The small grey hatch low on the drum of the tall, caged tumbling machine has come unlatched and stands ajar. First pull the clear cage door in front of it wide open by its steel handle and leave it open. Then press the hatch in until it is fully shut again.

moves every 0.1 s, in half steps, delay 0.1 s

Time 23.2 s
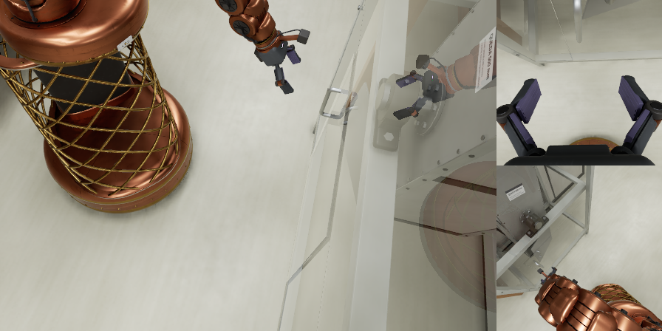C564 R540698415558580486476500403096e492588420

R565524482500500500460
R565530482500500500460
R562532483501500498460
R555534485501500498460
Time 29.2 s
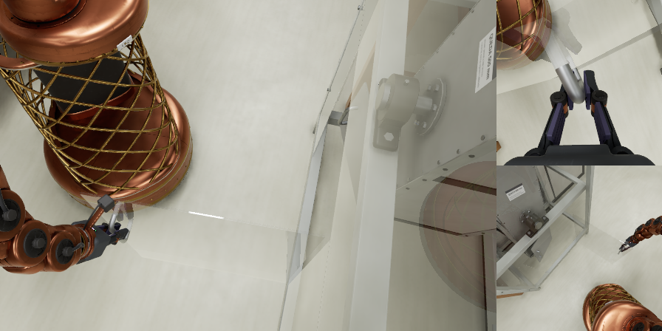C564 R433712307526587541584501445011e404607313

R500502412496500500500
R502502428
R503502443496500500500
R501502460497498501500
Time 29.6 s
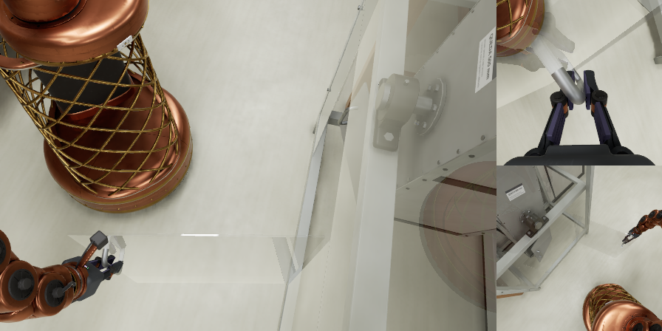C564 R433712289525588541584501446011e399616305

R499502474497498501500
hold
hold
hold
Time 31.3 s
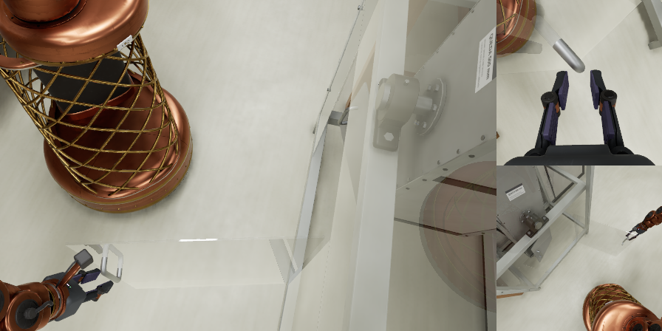C564 R427707280530588536577500436028e393615302

R410514527503524499500
R428514552503522497472
R454506574503522497500e447470544
R480504591503522497500e464474559
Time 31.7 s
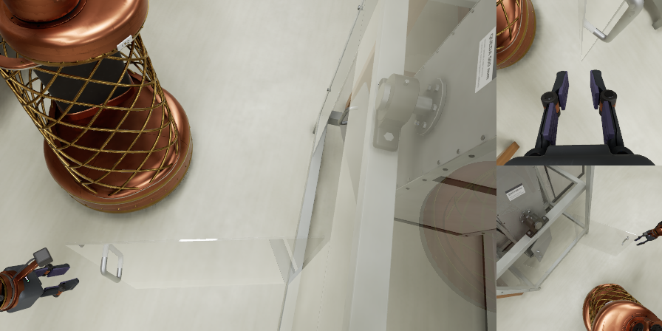C564 R408710285539587532564499423027e378611304

R509504604504520495500e503470559
R533504607506518496500
R561502590505514498500
R579502578505510498500
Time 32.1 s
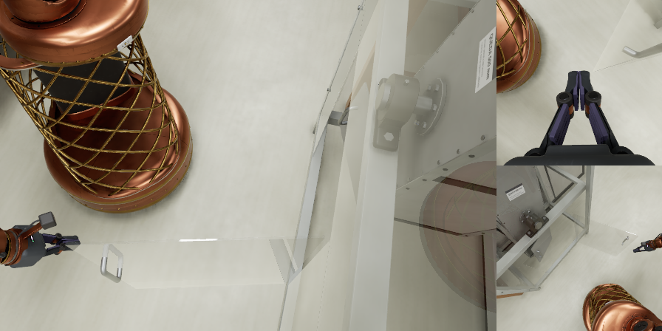C564 R410711304546584527552499414000e378604315

R591502570503506497500
R597502566503504497500
R602500559503504497500
R604500553503502497500
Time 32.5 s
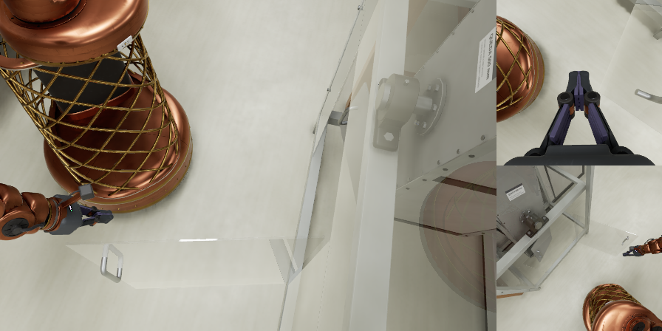C564 R427712320550583525545499411000e398602321

R604502553503502499500
R603502549503504499500
R603504551503504497500
R603504549501504496500
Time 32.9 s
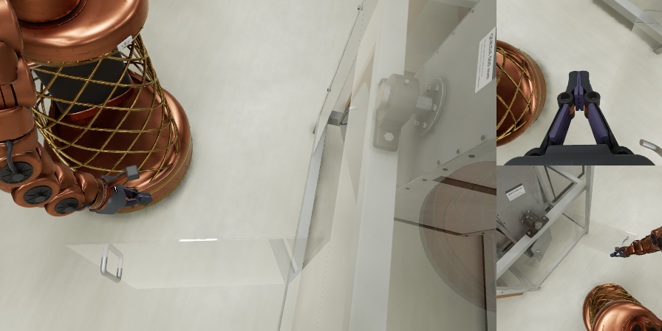C564 R449712331552582524542500409000e421602328

R601502548501504496500
R600500547503506497500
R600502547501506496500
R601502550501508496500
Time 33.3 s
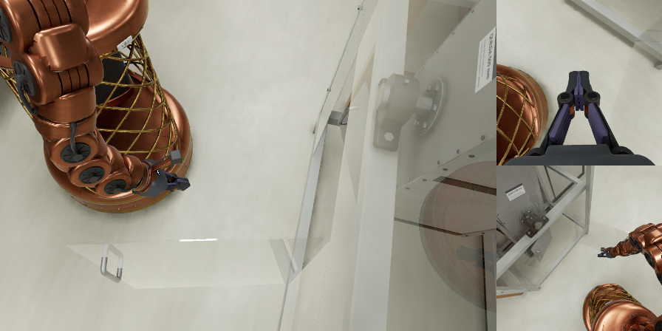C564 R471712341555580523538500408000e441603337

R601502550501510496500
R601500550501510496500
R597500553502512494500
R596500557500514494500
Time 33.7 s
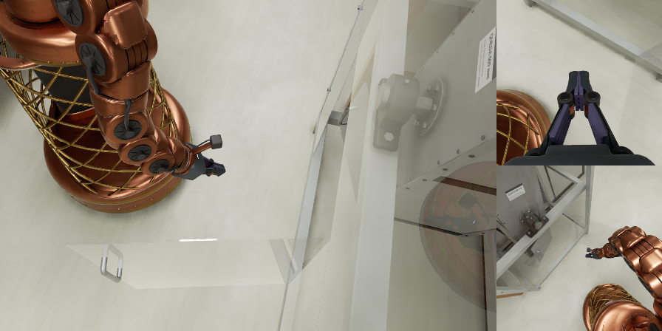C564 R492713352558579520532500405000e459604350

R593502560500520494500
R591502563500524494500
R590502565501526492500
R589504565502530490500
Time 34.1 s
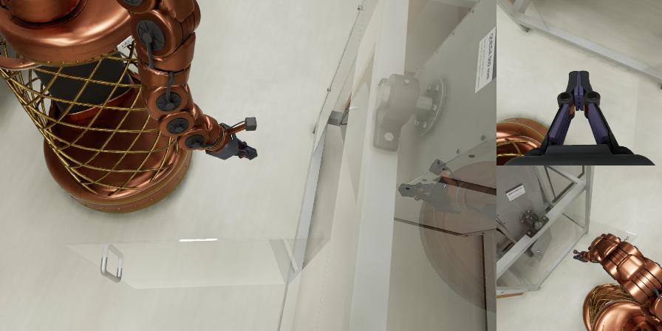C564 R513714365564576512518500402000e474606366

R587508562501534487500
R588510556499534485500
R594516541498532482500
R600522524496528481500
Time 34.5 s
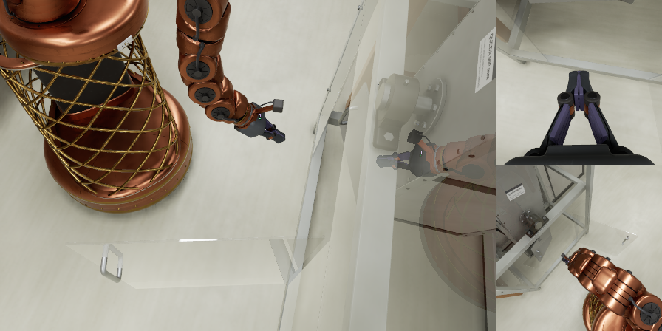C564 R532715379571570497495500400000e488611387

R603522510496522483500
R603522499496514483500
R594520489497510486500
R585516486497506490500
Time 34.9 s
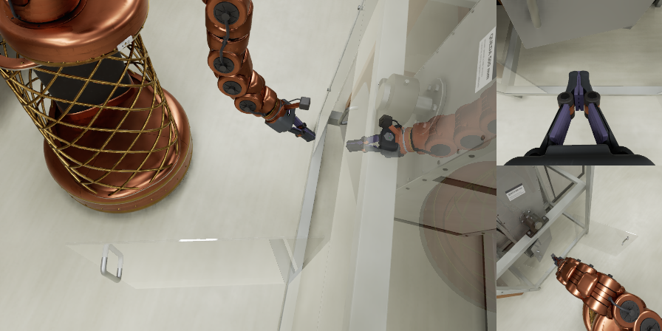C564 R555720382578561483479500402000e497623398

R575508484498502493500
R563510482500500496500
R553508484
R546502486
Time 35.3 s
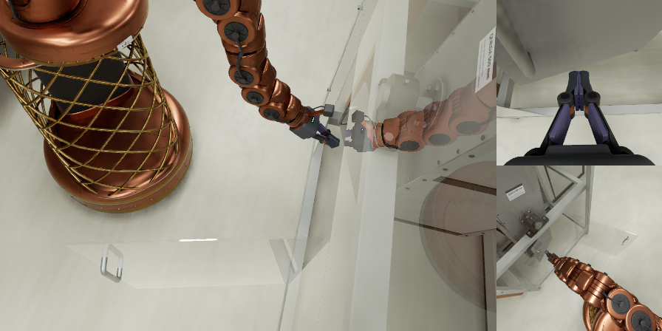C564 R571724379580557480476500403000e501632396

R540500490
R537500493
R536500497
R540494496
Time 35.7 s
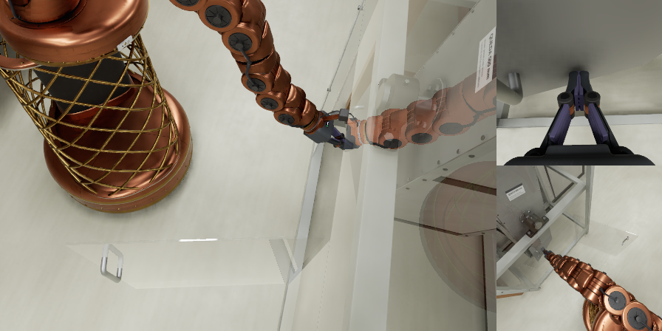C564 R580725378580557480476500403000e504636395

R536496495
R534496494
R533496493
R526500495
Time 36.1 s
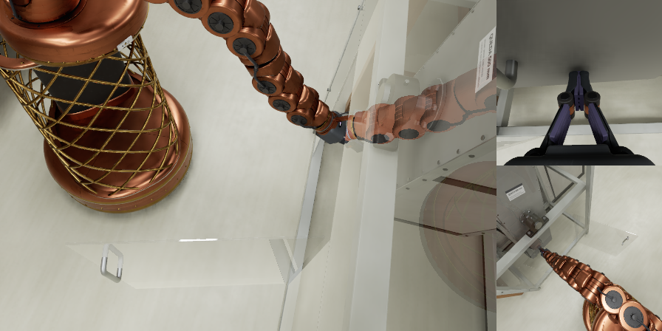C564 R589725377580556480476500403000e506638395

R520496493
R511496494
hold
hold
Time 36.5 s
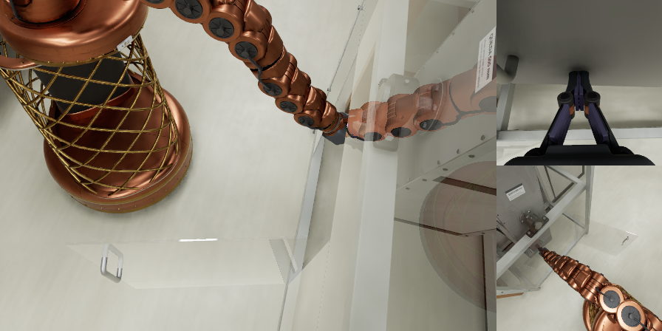C564 R592725377580556481476500403000e507641395

R496496499
R482494502
R458492509
R439490513499500502523
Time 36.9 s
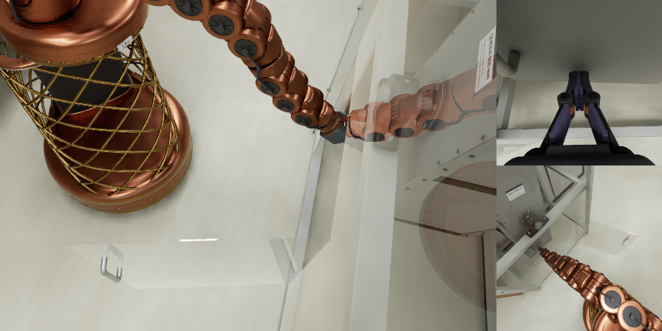C564 R589724377581556481476500403000e506639395

R421490516500500504500
R413482520502500507540
R408480522503500510540
R408478520502500511540
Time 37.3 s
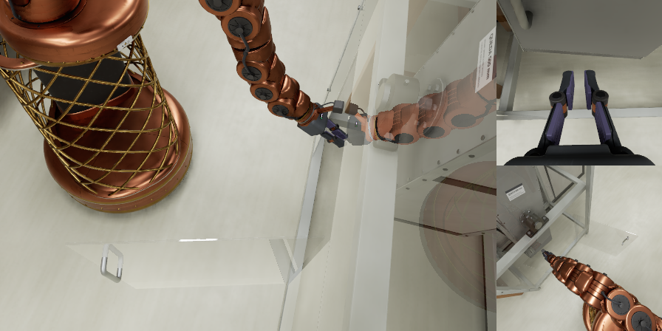C564 R572721382579559481477500403018e503629398

R410476521503500514540
R412472522504500517540
R420474518504500517540
R434476515504500517540
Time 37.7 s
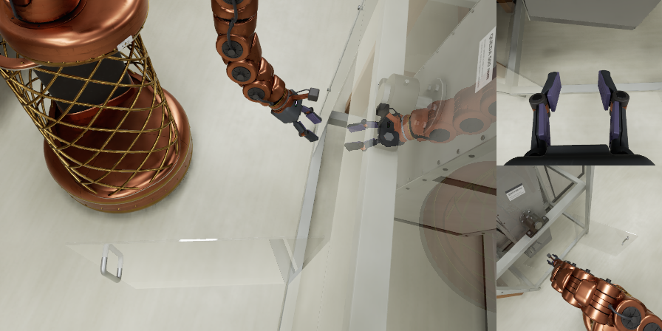C564 R552715386572567483477500403053e498616404

R453482510503502514538
R469486507500500511500
R484494502500500506500
Re499494474
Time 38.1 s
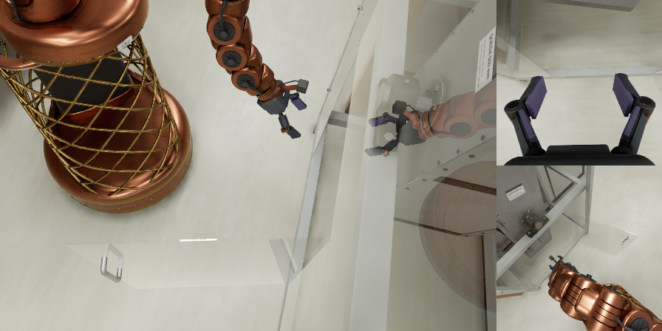C564 R543711388567573484477500403088e495607408

hold
hold
R499500502
hold
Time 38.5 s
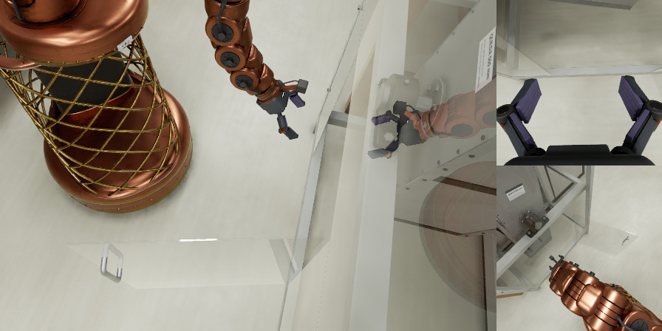C564 R543711388566573484476500403096e495606404

R500500500
hold
hold
hold
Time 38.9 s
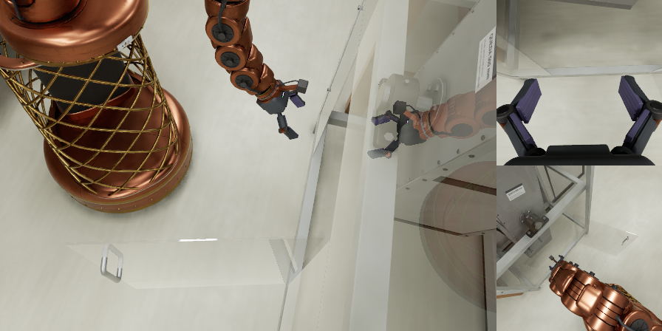C564 R543711388566573484476500403096e495606404

hold
hold
hold
hold
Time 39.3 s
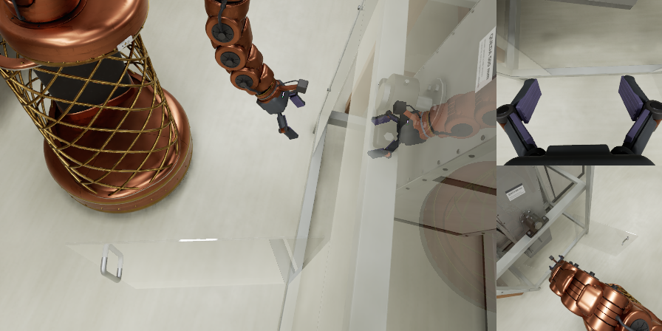C564 R543711388566573484476500403096e495606404

done
